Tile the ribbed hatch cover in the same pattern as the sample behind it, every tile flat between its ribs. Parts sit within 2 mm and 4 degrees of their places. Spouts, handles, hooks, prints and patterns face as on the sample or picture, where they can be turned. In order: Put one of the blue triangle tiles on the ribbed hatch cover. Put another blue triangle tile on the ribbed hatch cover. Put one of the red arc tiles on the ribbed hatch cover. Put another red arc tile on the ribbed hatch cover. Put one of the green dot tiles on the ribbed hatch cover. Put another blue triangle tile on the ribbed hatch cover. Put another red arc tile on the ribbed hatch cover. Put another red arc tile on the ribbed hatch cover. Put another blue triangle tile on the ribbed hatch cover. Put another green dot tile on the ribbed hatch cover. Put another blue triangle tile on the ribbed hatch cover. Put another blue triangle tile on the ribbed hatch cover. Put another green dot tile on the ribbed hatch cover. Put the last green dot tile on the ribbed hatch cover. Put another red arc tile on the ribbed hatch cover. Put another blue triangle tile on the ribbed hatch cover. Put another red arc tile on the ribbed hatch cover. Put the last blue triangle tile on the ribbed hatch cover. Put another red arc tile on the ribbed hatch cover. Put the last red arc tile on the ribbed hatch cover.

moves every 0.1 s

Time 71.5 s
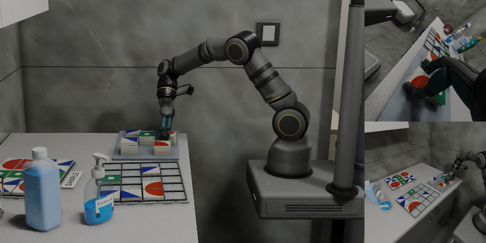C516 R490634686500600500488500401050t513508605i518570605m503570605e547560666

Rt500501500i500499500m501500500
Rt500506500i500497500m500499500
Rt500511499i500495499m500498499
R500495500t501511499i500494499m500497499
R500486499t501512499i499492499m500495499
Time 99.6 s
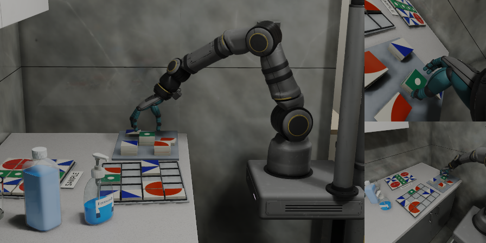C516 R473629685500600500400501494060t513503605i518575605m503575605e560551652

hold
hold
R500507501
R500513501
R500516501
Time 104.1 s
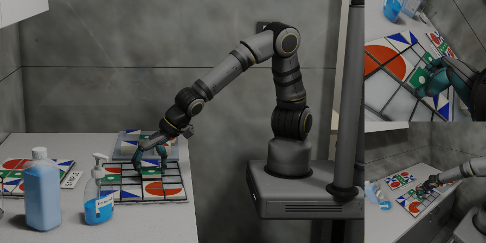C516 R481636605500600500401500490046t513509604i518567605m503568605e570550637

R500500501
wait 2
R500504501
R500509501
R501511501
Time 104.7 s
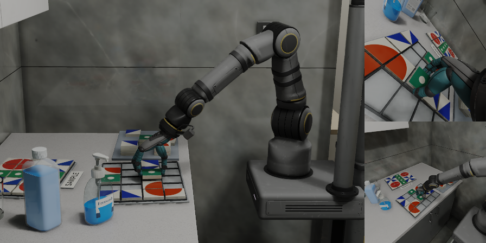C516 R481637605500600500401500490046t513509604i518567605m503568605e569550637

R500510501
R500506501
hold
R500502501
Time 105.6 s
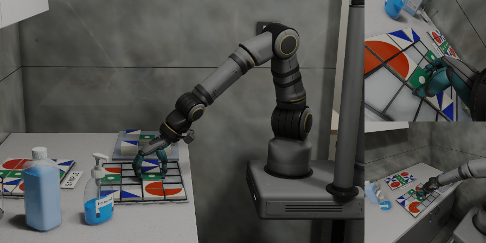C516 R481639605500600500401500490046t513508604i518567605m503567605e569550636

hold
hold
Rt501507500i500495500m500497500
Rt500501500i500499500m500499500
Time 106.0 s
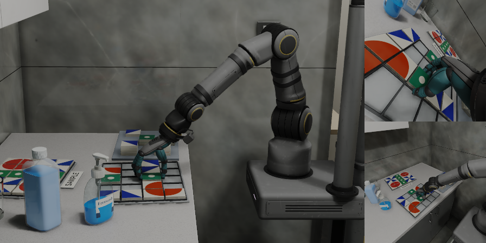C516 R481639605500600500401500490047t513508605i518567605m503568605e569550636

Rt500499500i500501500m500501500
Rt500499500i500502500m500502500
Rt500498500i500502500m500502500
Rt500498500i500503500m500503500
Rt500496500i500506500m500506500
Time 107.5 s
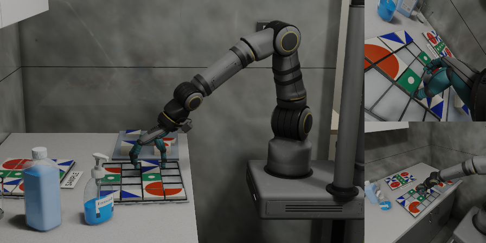C516 R480632609500600500400500490060t513503605i518575605m503575605e571549641

R476477565
R474485571500502500500
R473491573500502500500
R473498574501502500500
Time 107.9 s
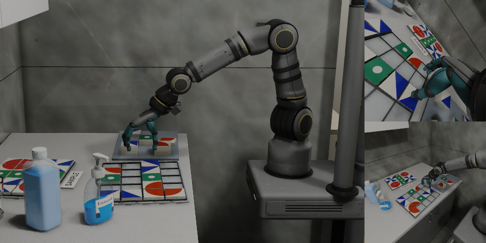C516 R472626630501600499400500493060t513503605i518575605m503575605e570548645

R473502574501502500500
R474506572
R475508568500502501500
R480509554
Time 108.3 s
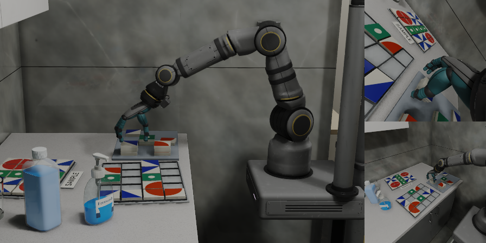C516 R465627651501600500400501495060t513503605i518575605m503575605e562550647

R486509538
R493506522
R497504510
hold
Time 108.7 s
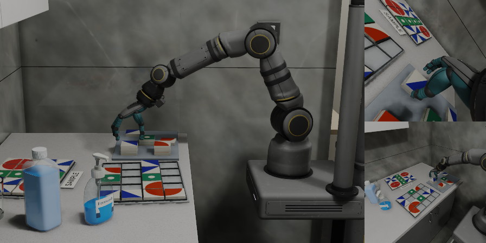C516 R461629661500600500400500495060t513503605i518575605m503575605e558552649

hold
hold
R500507501
R500513501
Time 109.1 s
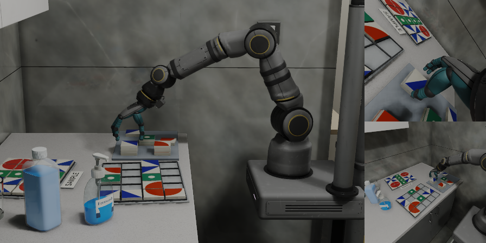C516 R461630661500600500400500495060t513503605i518575605m503575605e558552649

R500516500
R499513500
hold
R500504500
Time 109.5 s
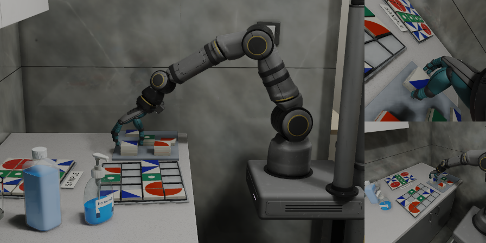C516 R461633661500600500400500495060t513503605i518575605m503575605e556553649

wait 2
R500500501
hold
Rt500503500i500497500m500497500
Rt500505500i500495500m500495500
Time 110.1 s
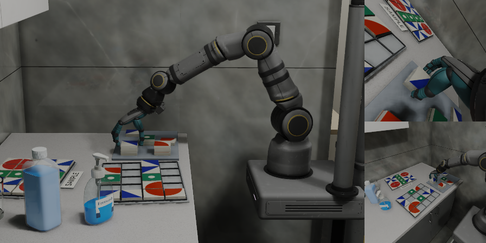C516 R461634661500600500400500495057t513504605i518574605m503574605e556553650

Ri500495500
Rt500505500i500495500m500495500
Rt500504500i500496500m500495500
Rt499500500
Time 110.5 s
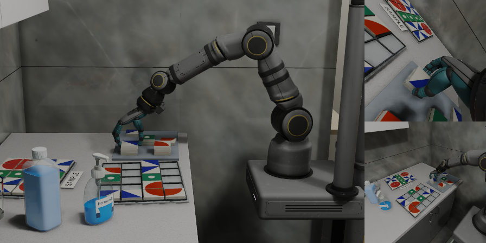C516 R461634661500600500400500495049t513508605i518569605m503569605e556553650

Rt500504500m501500500
Rt500509500i500496500m500499500
R499498500t501513499i500494499m500498499
R499492496t501511499
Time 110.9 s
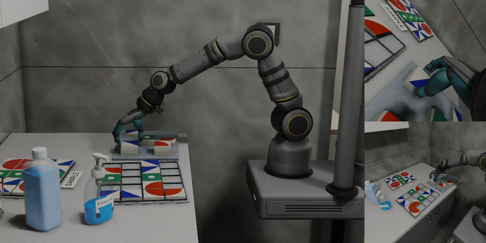C516 R461634661500600500400500495047t513509605i518568605m503569605e556553650

R499486489t501511499i499492499m500495499
R498483474500499500500
R497483457t500511499
R495487441
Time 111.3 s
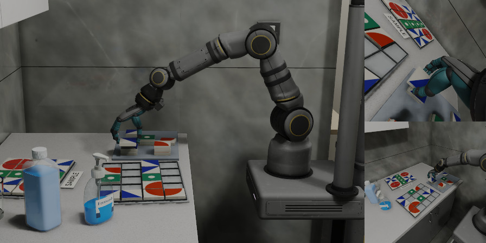C516 R460629653500600500400500495046t513509605i517568605m503569605e558552648

R494492430500499500500
R493495424500498500500e499505470
R493498422
R493500422500498500500
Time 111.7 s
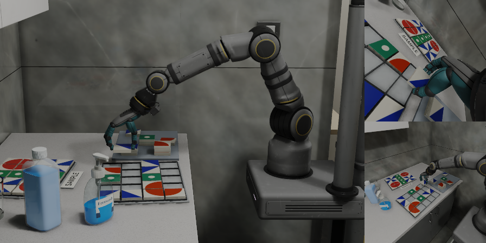C516 R458628631500600500400500493046t513509605i517568605m503569605e558553640

R494503421
R494507421500498500500
R494511422
R494515424
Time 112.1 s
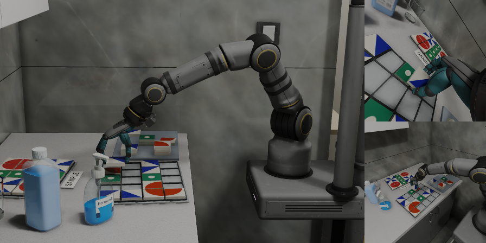C516 R457629610500600500400500492046t513509605i517568605m503569605e556558629

R495517429499498500500
R496516444
R498515461
R498510479
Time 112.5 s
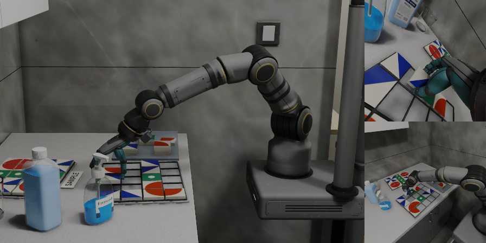C516 R455634591501600500400501490046t513509605i517568605m503569605e552564620

hold
R500502497500500501500
hold
R500500501
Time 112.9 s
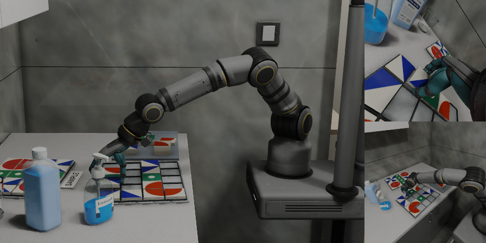C516 R455636589500600500400500490046t513509605i517568605m503569605e552566618

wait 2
R501504502
R502508502
R502510502
R501509501
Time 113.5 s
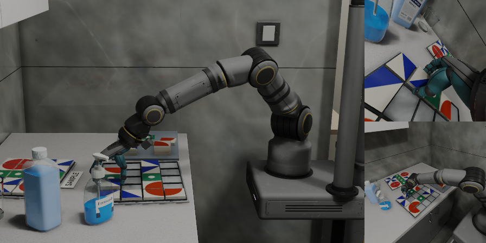C516 R456638589500600500400500490046t513509605i517568605m503569605e552566618

hold
R500503501
R500501501
hold
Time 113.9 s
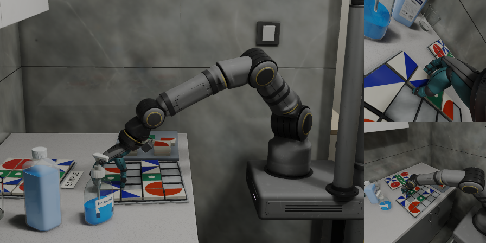C516 R456639589500600500400500490046t513509605i517568605m503569605e552566617

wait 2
Rt500508499i501494500m500497500
Rt500503500i500498500m500499500
Rt500499500i500501500m500501500
Rt500499500i499502500
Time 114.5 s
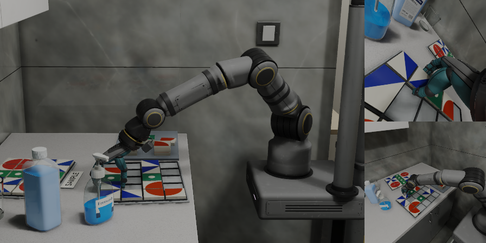C516 R456639589500600500400500490048t513508605i518569605m503569605e552566617

Rt500499500i500502500m500502500
Rt500498500i500502500m500503500
Rt500495500i500505500m500506500
Rt500496500m500504500
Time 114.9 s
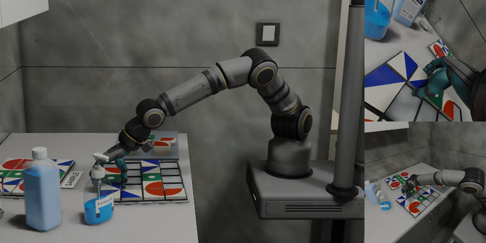C516 R456639589500600500400500490054t513506605i518572605m503573605e552566617

hold
hold
R500498501
R500488504
R500477509
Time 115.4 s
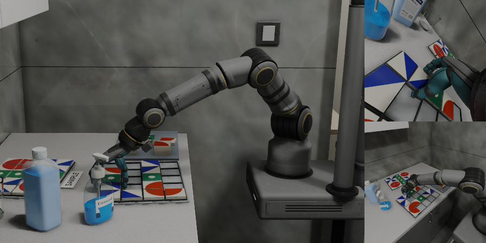C516 R456639589500600500400500490059t513503605i517575605m503575605e552566618

R501471524
R503471541
R504476558500501499500
R505482570
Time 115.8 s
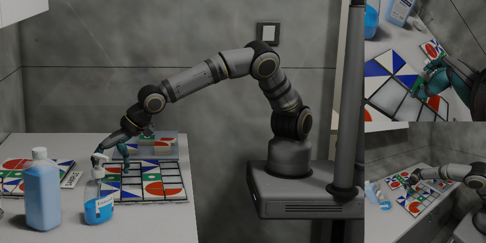C516 R456631598500600500400500490059t513503605i517575605m503575605e554561624

R506488577500502499500
R506494581500502500500
R506497581500502500500
R507499581500502500500
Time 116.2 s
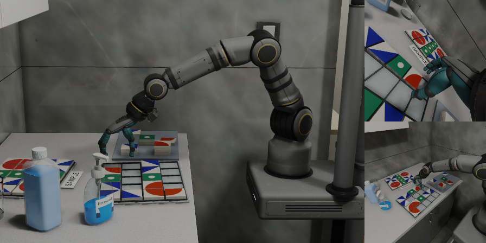C516 R458628621500600500400500492059t513503605i517575605m503575605e557555635

R506501581
R507504581500502500500
R506506579e499497524
R506508574500502500500
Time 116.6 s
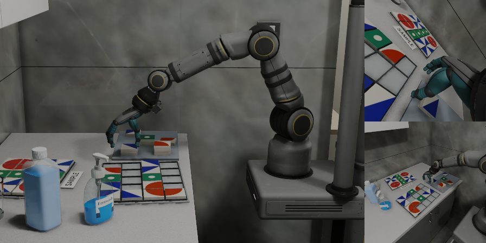C516 R460629645500600499400500494059t513503605i517575605m503575605e558552645

R505509558
R503509541
R501506523
R500504511
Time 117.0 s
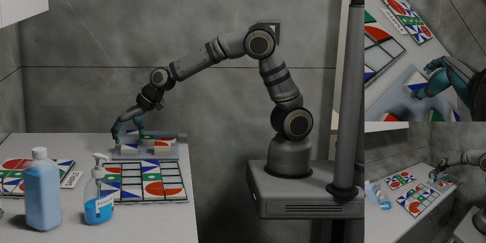C516 R461631659500600499400500495059t513503605i517575605m503575605e557552649

hold
R500500502
hold
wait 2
R500507501500501500500
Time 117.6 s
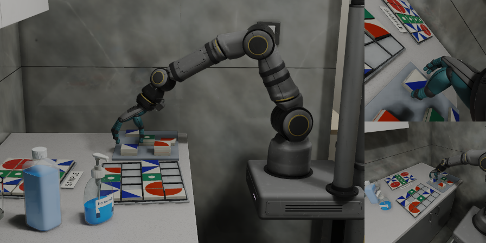C516 R461632661500600500400500495059t513503605i517575605m503575605e556553649

R500513501500502500500
R500516501
R500514501
hold
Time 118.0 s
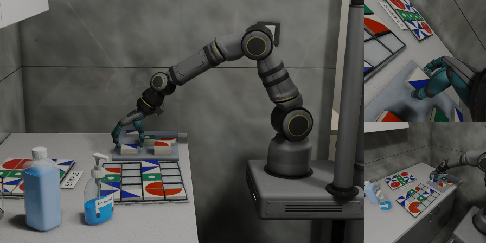C516 R461635661500600500400500497059t513503605i517575605m503575605e555553649

hold
hold
hold
hold
Rt500504500i500495500m500495500
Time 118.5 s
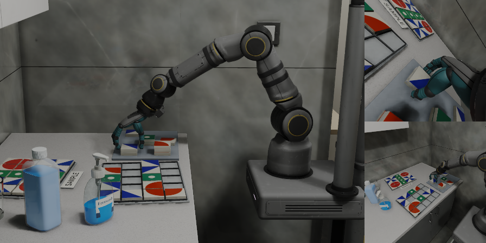C516 R461637661500600500400500497059t513503605i517575605m503575605e555553649

hold
Rt500504500i500495500m500495500
Rt500504500i500495500m500495500
Rt500504500
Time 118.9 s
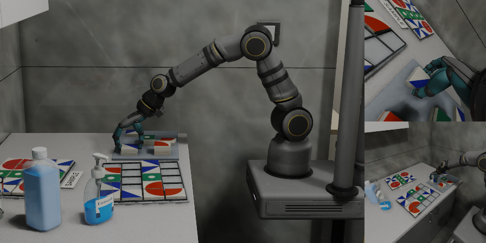C516 R461636661500600500400500497049t513507605i517569605m503569605e555553649

Rt500501500i500499500m501500500
Rt500505500i500498500m501500500
Rt500509500i500495500m500498500
Rt500511499i500494499m500496499
hold
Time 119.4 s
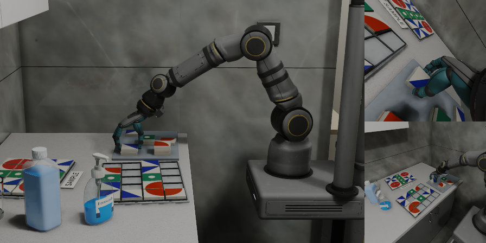C516 R461636661500600500400500497047t513509605i517568605m504569605e555553649

R500494500500501500500t501511499i500492499m500495499
R502483499500503500500
R505474496500508500500
R511470491500515500500
